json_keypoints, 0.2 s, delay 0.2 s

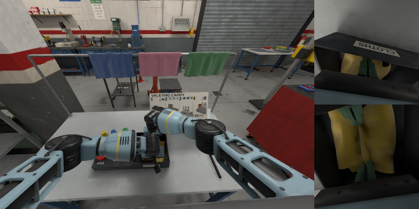R 505 0 823, -7 0 -100, 0 100 0, 6. L 394 4 828, 20 0 -98, -1 100 0, 2. Base. Camera 98 -4 1454, 79 -4 -61, -5 -100 0
{"right": {"points": [513.3, 0.3, 942.5, 505.4, -12.8, 822.8, 505.4, 12.8, 822.8]}, "left": {"points": [369.4, 4.0, 945.0, 394.0, 14.7, 827.5, 394.1, -7.5, 827.6]}, "base": [0.0, 0.0, 0.000]}

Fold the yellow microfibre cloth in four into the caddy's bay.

{"right": {"points": [514.3, -3.5, 941.4, 506.0, -24.4, 821.7, 506.0, 16.4, 821.6]}, "left": {"points": [370.1, 1.4, 943.2, 393.6, 20.7, 825.7, 393.8, -16.5, 825.5]}}
